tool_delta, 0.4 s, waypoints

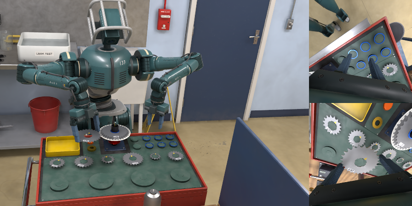R -210 779 1266, 21 96 -16, 57 1 82, 107. L 78 845 1512, 0 100 0, 85 0 -52, 51. Base. Camera 1898, 4 43 90, 100 -9 0

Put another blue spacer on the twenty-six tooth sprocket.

R508603494496501484491 L521516542499500491500 B500500500
